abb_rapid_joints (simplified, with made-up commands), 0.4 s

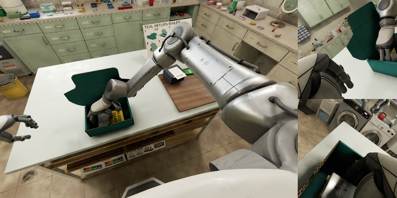R joints 87 25 -122 85 -12 7 98, 550 103 828, 0 3 -100, 7 100 3, 71, tips 11 6 134, 26 93 135, 7 93 135, -11 43 71. L joints 12 97 -47 116 -44 6 127, 497 365 963, 18 -21 -96, -84 48 -26, 26, tips 15 -29 135, 25 -72 135, 6 -71 135, -12 -72 131. Torso joints 759. Base. Head -19 51. Camera 127 -22 1452, 60 -21 -78, -32 -95 0
T_ROB_R: MoveAbsJ [87.1,24.6,-122.3,84.9,-11.6,7.0,98.1], v10, fine, tool0;
T_ROB_R: g_MoveTo 70.6;
T_ROB_R: Set_thumb [11.2,5.8,134.0];
T_ROB_R: Set_index [25.7,92.7,135.4];
T_ROB_R: Set_middle [7.2,92.5,134.9];
T_ROB_R: Set_ring [-10.6,43.5,71.0];
T_ROB_L: MoveAbsJ [12.1,97.2,-46.5,116.0,-44.4,5.9,127.5], v10, fine, tool0;
T_ROB_L: g_MoveTo 26.0;
T_ROB_L: Set_thumb [15.0,-29.4,134.6];
T_ROB_L: Set_index [24.7,-71.9,135.4];
T_ROB_L: Set_middle [6.2,-71.2,135.1];
T_ROB_L: Set_ring [-11.6,-71.9,130.8];
Set_torso [759.0];
Set_base [0.0,0.0,0.0];
Set_head [-18.8,50.8];

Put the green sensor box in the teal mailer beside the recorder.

T_ROB_R: MoveAbsJ [98.8,30.4,-123.7,97.5,-9.4,5.6,103.1], v300, fine, tool0;
T_ROB_R: g_MoveTo 70.5;
T_ROB_R: Set_thumb [11.0,6.0,133.9];
T_ROB_R: Set_index [25.6,92.9,135.4];
T_ROB_R: Set_middle [7.3,93.4,135.8];
T_ROB_R: Set_ring [-10.6,43.5,71.2];
T_ROB_L: MoveAbsJ [12.0,97.3,-46.5,116.2,-44.4,5.8,127.5], v10, fine, tool0;
T_ROB_L: Set_thumb [14.6,-29.5,134.6];
T_ROB_L: Set_index [24.6,-72.3,135.1];
T_ROB_L: Set_middle [6.2,-71.0,135.0];
Set_base [0.2,0.0,0.0];
